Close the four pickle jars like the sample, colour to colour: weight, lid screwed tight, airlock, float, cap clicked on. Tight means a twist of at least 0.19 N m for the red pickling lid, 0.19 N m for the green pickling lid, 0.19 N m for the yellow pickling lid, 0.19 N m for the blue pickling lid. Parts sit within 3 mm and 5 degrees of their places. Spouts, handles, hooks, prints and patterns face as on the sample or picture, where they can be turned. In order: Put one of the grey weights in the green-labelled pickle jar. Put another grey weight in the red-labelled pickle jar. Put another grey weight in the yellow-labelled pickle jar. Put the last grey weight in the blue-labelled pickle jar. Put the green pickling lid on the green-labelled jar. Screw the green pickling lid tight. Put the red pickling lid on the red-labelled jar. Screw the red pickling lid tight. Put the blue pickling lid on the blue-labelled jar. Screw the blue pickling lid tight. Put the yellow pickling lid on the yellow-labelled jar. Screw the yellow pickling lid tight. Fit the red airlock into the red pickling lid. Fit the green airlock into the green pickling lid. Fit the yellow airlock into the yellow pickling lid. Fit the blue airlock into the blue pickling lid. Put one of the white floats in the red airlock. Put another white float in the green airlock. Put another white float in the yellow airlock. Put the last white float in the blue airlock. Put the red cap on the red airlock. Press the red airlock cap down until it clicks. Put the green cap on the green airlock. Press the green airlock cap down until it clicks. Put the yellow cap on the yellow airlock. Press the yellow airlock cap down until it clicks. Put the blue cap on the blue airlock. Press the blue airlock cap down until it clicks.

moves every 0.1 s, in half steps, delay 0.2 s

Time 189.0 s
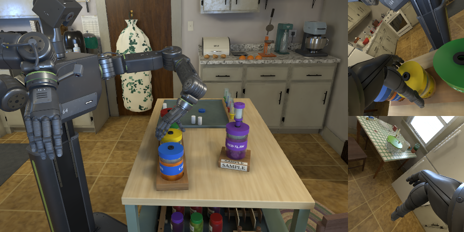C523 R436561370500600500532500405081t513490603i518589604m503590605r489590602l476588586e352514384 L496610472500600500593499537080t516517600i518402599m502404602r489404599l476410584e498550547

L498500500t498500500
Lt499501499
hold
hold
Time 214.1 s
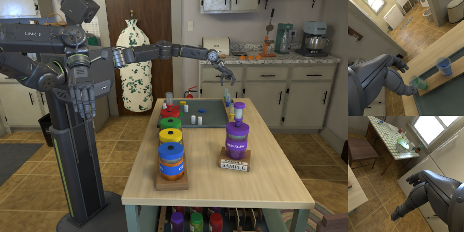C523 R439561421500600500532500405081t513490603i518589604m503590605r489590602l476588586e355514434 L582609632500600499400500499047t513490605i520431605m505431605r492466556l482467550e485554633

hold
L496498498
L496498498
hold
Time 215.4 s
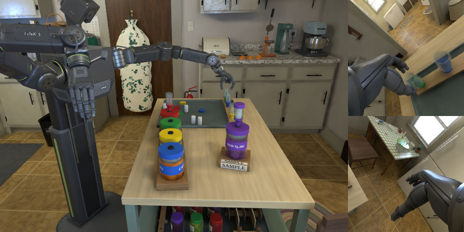C523 R439561421500600500532500405081t513490603i518589604m503590605r489590602l476588586e355514434 L582615632500600500400500498044t513489605i520432605m505432605r492466556l482467550e486556632

Lt500496500i500505500m500505500
Lt500496500i500505500m500505500
Lt500495500i500505500m500505500
Lt500500499i500501500m500505500
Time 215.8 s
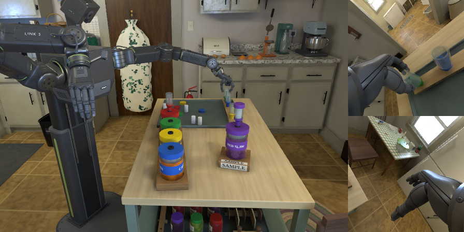C523 R439561421500600500532500405081t513490603i518589604m503590605r489590602l476588586e355514434 L582619632500600500400500498032t513484605i520439605m505439605r492466556l482467550e486557632

Lt500492498i500503499m500503499r500500499
Lt501484496i499507498m500506497r500500498l500500498
Lt502476493i499510497m500508496r500500497
Lt502478494m500509496l501500498
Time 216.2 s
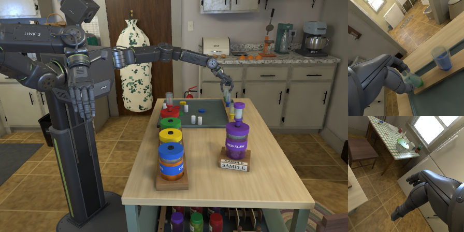C523 R439561421500600500532500405081t513490603i518589604m503590605r489590602l476588586e355514434 L582619632500600500400500498029t513484605i520441605m505442606r492466556l482467550e486557632

Li499510497m500510496r500500498l501499498
Lr500500498
L496496498m500510497r500500498l500500498
L496496496
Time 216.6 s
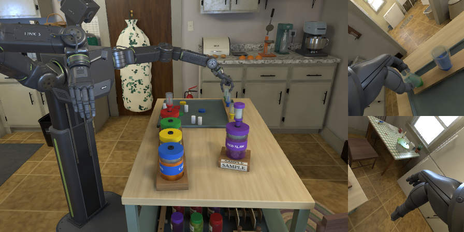C523 R439561421500600500532500405081t513490603i518589604m503590605r489590602l476588586e355514434 L582619632500600500400500498027t513481604i521442605m505442605r492466553l483467547e486557632

Li498510498r500500498l500500498
hold
hold
L496482500r500499498l500499499
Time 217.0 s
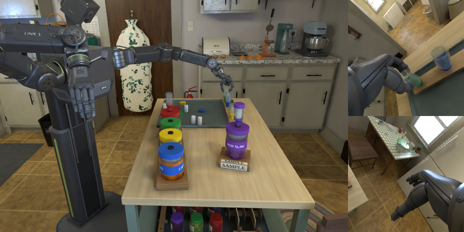C523 R439561421500600500532500405081t513490603i518589604m503590605r489590602l476588586e355514434 L582619632500600500400500498027t513481604i521442605m505442605r492466551l482467545e486557632

L496464498
L496442496500502500500
L494424492500506500500
L489402476500512500500r499499499l500499499
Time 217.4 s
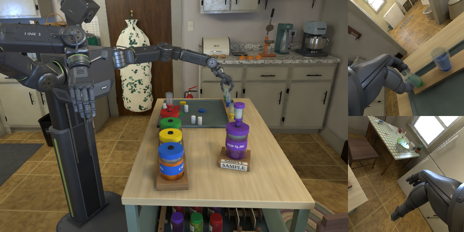C523 R439561421500600500532500405081t513490603i518589604m503590605r489590602l476588586e355514434 L582617632500600500400500498027t513481604i520442605m505442605r492466549l482466544e486557632

L481388456500516500500
L470386429500520500500
L462396405500522500500
L455414385500524500500
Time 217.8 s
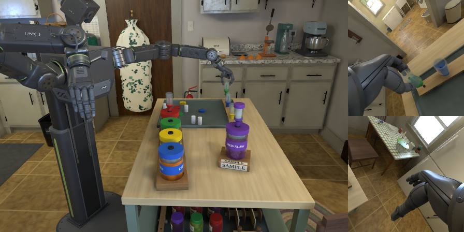C523 R439561421500600500532500405081t513490603i518589604m503590605r489590602l476588586e355514434 L581604629500600500400500503027t513481604i520442605m505442605r491465548l482465543e483553635

L449432373500524500500e488488510
L447448363500524500500e490488506
L443462359500522500500e498488500
L439470359498520500500e504484494
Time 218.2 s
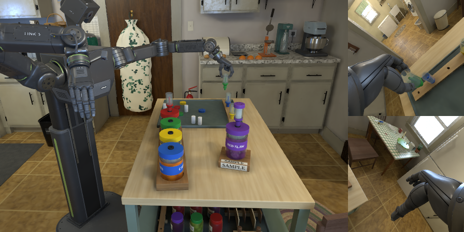C523 R439561421500600500532500405081t513490603i518589604m503590605r489590602l476588586e355514434 L575590614500600500401500515027t513481604i520442605m505442605r491465547l482465543e480551638

L437472359498520500500
L433474360498520502500
L429474360498520502500
L425476362498520502500
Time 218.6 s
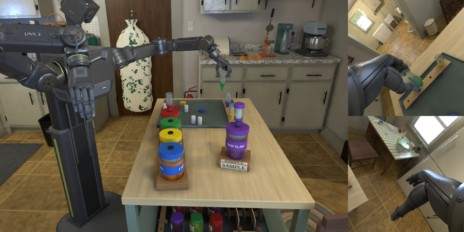C523 R439561421500600500532500405081t513490603i518589604m503590605r489590602l476588586e355514434 L567585593501600500403501525027t513481604i520442605m505442605r491465547l482465543e480550638

L421476364500520500500
L417476368500520500500
L415476370500522500500
L411476372498522502500e525466459
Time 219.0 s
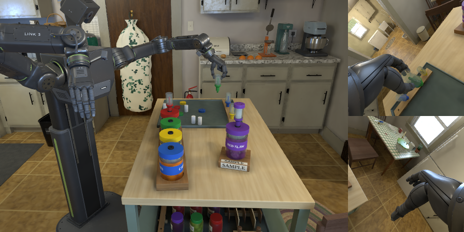C523 R439561421500600500532500405081t513490603i518589604m503590605r489590602l476588586e355514434 L556581573500600500406500535027t513481604i520442605m505442605r491465547l482465543e482547635

L409476374498522502500e525460455
L405478376498520502500e525458451
L403478380500520502500e527458443
L399478382500520502500e527458439
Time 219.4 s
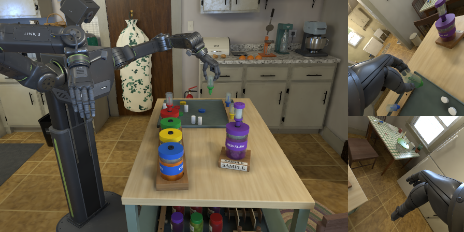C523 R439561421500600500532500405081t513490603i518589604m503590605r489590602l476588586e355514434 L544578553501600500411501545027t513481604i520442605m505442605r491465547l482465543e486542630

L397476384500520500500e524456433
L395476386498520500500t503479494r500499499e522454429
L395478388498520500500e520454423
L393480389498522502500e518454418
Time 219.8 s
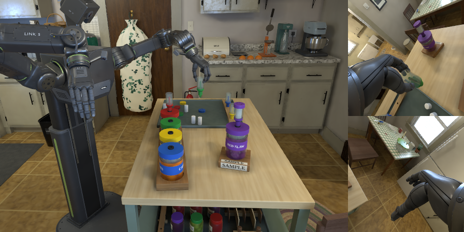C523 R439561421500600500532500405081t513490603i518589604m503590605r489590602l476588586e355514434 L529574535500600501416500554027t513481604i520442605m505442605r491465547l482465543e489536621

L393486391500522502500
L393496391500524500500
L395510394500526500500
L408538406498526500500e516488410
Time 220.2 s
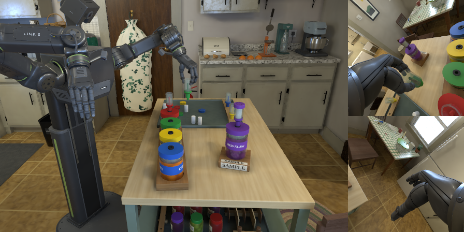C523 R439561421500600500532500405081t513490603i518589604m503590605r489590602l476588586e355514434 L513571518500600500422500563027t513481604i520442605m505442605r491464547l482465543e492529609

L424562426498522502500e516504424
L449572453498516502500e515514446
L471566477
L488546492498506500500
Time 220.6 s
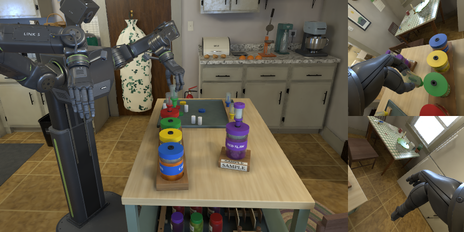C523 R439561421500600500532500405081t513490603i518589604m503590605r489590602l476588586e355514434 L499575503501600500431500572027t514481604i520442605m505442605r491464547l482465543e494525595

hold
hold
hold
hold
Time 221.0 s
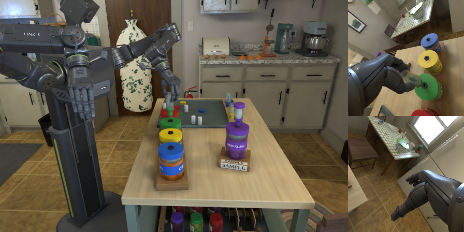C523 R439561421500600500532500405081t513490603i518589604m503590605r489590602l476588586e355514434 L495584500500600500434500575027t514481604i520442605m505442605r491464547l482465543e496528591

hold
hold
hold
L500500506
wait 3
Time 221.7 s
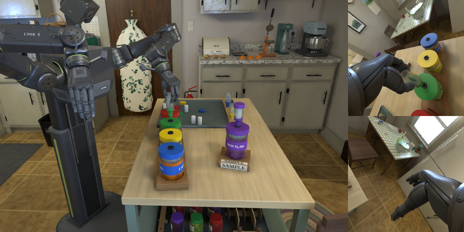C523 R439561421500600500532500405081t513490603i518589604m503590605r489590602l476588586e355514434 L495584500500600500434500575027t514481604i520442605m505442605r491464547l482465543e496528591

hold
L498500502
L498504502
L498510500
L498514500
L498514502
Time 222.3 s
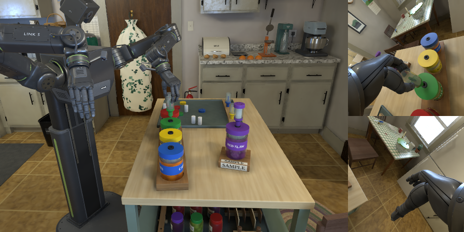C523 R439561421500600500532500405081t513490603i518589604m503590605r489590602l476588586e355514434 L495585500500600500434500575027t514481604i520442605m505442605r491464547l482465543e496529592

L498514502
L498514502t501480495i498511497
L498514502
L496516502
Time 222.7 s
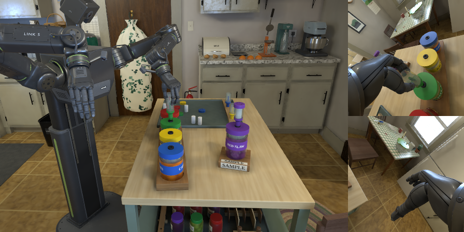C523 R439561421500600500532500405081t513490603i518589604m503590605r489590602l476588586e355514434 L495587500500600500434500575027t514481604i520442605m505442605r491464547l482465543e497530591

L498516502
hold
hold
hold
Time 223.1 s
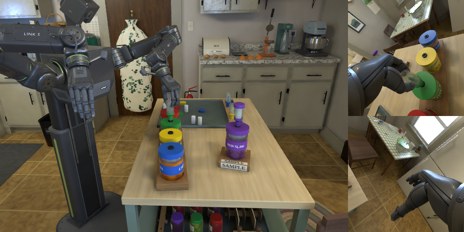C523 R439561421500600500532500405081t513490603i518589604m503590605r489590602l476588586e355514434 L495590500500600500434500575027t513481605i520442605m505442605r491464547l482465543e497531591

hold
L498502502500502500500t501488497i499506498m500505498
Lt500499500i500501500m500501500
Lt500501500i500499500m500499500
L498502502500502500500t500501500i500498500m500499500
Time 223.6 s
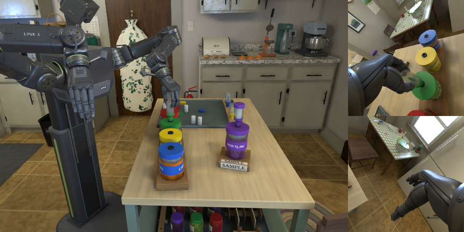C523 R439561421500600500532500405081t513490603i518589604m503590605r489590602l476588586e355514434 L495590500500600500435501576027t513481604i520442605m505442605r491464547l482465543e497531591

Lt500502500i500498500m500498500
L498500502t500502500i500497500m500497500
Lt500505500i500495500m500494500r500500501l500500501
L498492502t500503500m500495500r500502505l500502504
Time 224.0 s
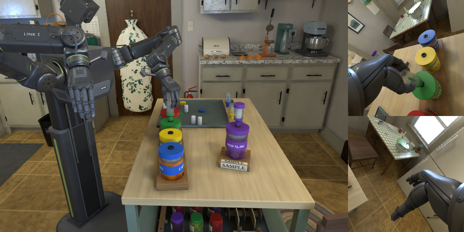C523 R439561421500600500532500405081t513490603i518589604m503590605r489590602l476588586e355514434 L495590500500600500435500576032t513484605i520439605m505439605r491464547l482465543e497531591

L500482502m500497500r500501504l500501503
L500470502l501502505
L500462504r500502503
L498460504500500502500t500496500i500503500m500503500r500501505l501501504
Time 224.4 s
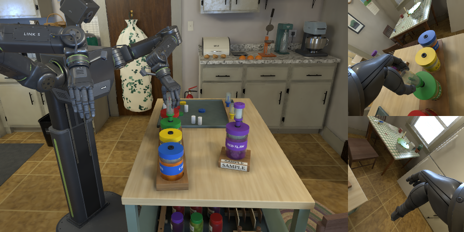C523 R439561421500600500532500405081t513490603i518589604m503590605r489590602l476588586e355514434 L495589500500600500435500576040t513487605i520435605m505434605r491465551l482466546e497531591

L498470504t500494500i500505500m500505500
L498480502m500505500
Lt500495500i500505500m500505500
Lt500496500i500505500m500505500
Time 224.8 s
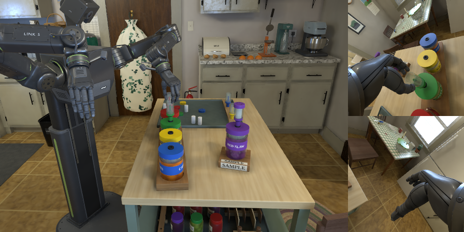C523 R439561421500600500532500405081t513490603i518589604m503590605r489590602l476588586e355514434 L495584500499600500435500576033t513483605i520438605m505438605r492466555l482467550e496529592

Lt500496500i500505500m500505500
Lt500495500i500505500m500505500
Lt500495500i500505500m500505500
Lt500495500i500505500m500505500
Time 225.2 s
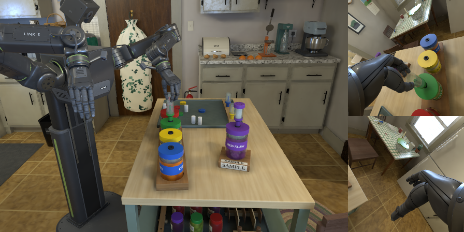C523 R439561421500600500532500405081t513490603i518589604m503590605r489590602l476588586e355514434 L495583500499600500435500576022t513479605i520444605m505444605r491466556l482467550e496529592

Lt500495500i500505500m500505500
Lt500495500i500505500m500505500
Lt500495500i500505500m500505500
L498500502t500495500i500505500m500505500
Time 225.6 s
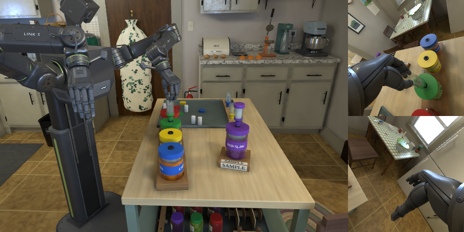C523 R439561421500600500532500405081t513490603i518589604m503590605r489590602l476588586e355514434 L495583500499600500435500576010t513473605i520450605m505450605r491466556l482467550e496529592

L498506502t500495500i500506500m500506500e498496496
L498514502t500495500i500505500
L498522502t500497499i499502499m500502499
L498528504t500492497i499504498m500504498r500500499l500500499
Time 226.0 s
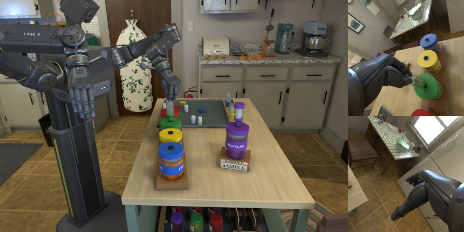C523 R439561421500600500532500405081t513490603i518589604m503590605r489590602l476588586e355514434 L495584500499600500435500576000t513466605i520456606m505457606r491466556l482467550e496528592

L498528502t501489496i498506497m500506497r500500497l500500498
L500528502t502485494i498507497m499507497l501500498
L500530504t502486495l501500498
L500532504i499505498m500502499r500500498l501500498
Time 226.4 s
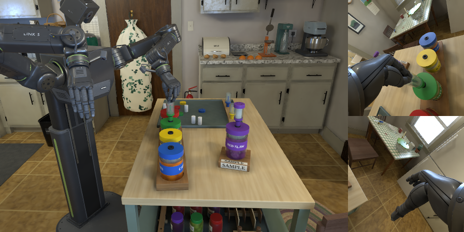C523 R439561421500600500532500405081t513490603i518589604m503590605r489590602l476588586e355514434 L495586500500600499435500576000t513465604i519460605m505461604r492466554l482467549e496529592

L500532504t502487495r500500498
Lt502488496i500503499r500500498l500500498
L502526504t501490497m500499501r500500498l500500498
L502516504t501492497i499502499
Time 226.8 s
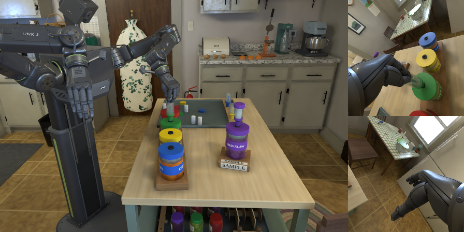C523 R438561421500600500532500405081t513490603i518589604m503590605r489590602l476588586e355514434 L495587500501600499436502576000t513464604i520461605m505464602r492467551l483467547e497530591

L502508504t500494498i499501499m500497501r500499499l500499499
L502502504m500497501r500499500l500499500
L502496504t501493498r500499501l500499501
L502494504m500498501
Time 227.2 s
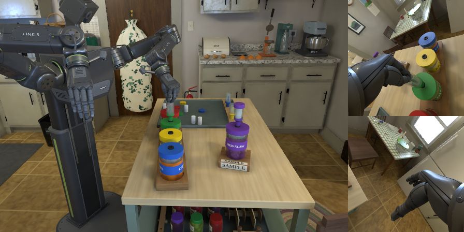C523 R438561421500600500532500405081t513490603i518589604m503590605r489590602l476588586e355514434 L495587500501600499436501577000t513463604i519460605m505464602r492466550l482467545e497530591

hold
L500494504t500496499i500501500m500497502r500500501l500500501
L498494504500500500500r500500502
Lt500497499l500501502
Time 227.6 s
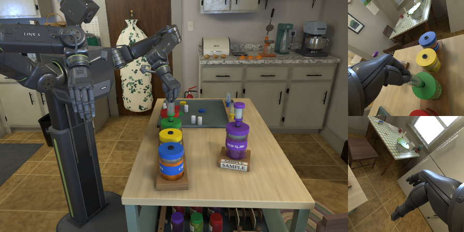C523 R439561421500600500532500405081t513490603i518589604m503590605r489590602l476588586e355514434 L495587500500600500436500576000t513463604i519459605m505463603r492466551l482466546e497530591

L498498502t500498499i500501499m500497501r500500502
hold
Lr500500502l501500501
Lt500494498i499502499m500499500r500500501
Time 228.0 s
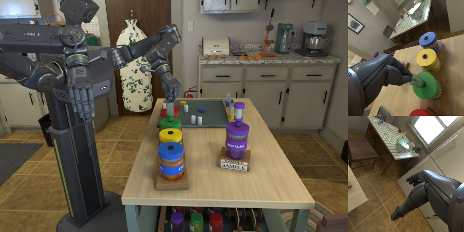C523 R439561421500600500532500405081t513490603i518589604m503590605r489590602l476588586e355514434 L495586500500600500436500576000t513465605i520459605m505461604r492466554l482467548e497530592

Lt500493498r500500499
Lt500492497i499502499m500500501l500500499
Lt500491497i499503499m500500501r500500498l500500498
Lt500492497i500502499
Lt500497499i500501500m501498501
L500494502i500501500l500500501
L500478504i500499500m500497501r500500501
L510462510t499499499i500499500m500496501
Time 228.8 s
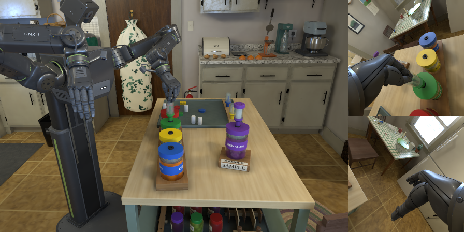C523 R439561421500600500532500405081t513490603i518589604m503590605r489590602l476588586e355514434 L495586500500600500436500576000t513464605i520459605m505462604r492466552l482467547e497530592

L533452529t499508500i501491501m500488502r500500502l500500501e489484538
L559456553t499521501i501481501m500480502l500500501e489498562
L586476574t499526500i500480500m500473501r500500502l500500502e490516580
L602496588500498500500i500481499
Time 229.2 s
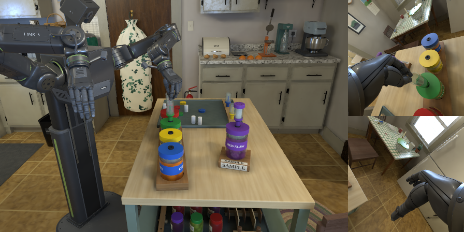C523 R439561421500600500532500405081t513490603i518589604m503590605r489590602l476588586e355514434 L498581502500600500436500576001t513467604i521453606m505454605r492466554l482467548e496528594

L612514593i499489499m500489499
L612524595
L612530593
L612534593e487542560
